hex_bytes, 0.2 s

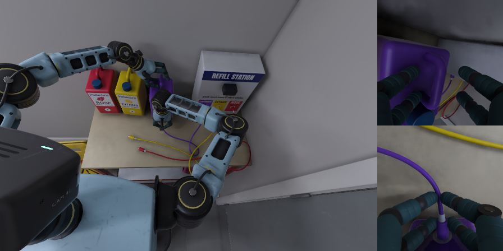R -46 791 405, 0 100 1, -100 0 -5, 2, tips 19 -10 130, 19 8 129, -19 15 131, -19 -11 131. L -57 604 539, 61 77 20, 73 -64 24, 46, tips 19 30 131, 19 -32 131, -19 -32 131, -19 30 131. Base. Camera 841, 10 89 45, 99 -11 0

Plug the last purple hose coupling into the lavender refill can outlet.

81B7FA7FF800800800FFF8008008008008008008008008008008008007FC8517A58008008009AF800800800800800800800800800800800800800800800
